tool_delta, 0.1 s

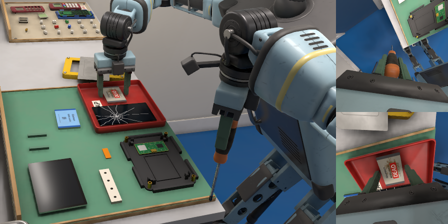R -79 676 1206, 3 100 1, 93 -3 36, 68. L 162 460 695, 0 100 1, 33 -1 94, 29. Base. Camera 708, 7 52 85, 99 -13 0

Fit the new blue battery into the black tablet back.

R499500486500500501500 L500500500500500500471 B500500500
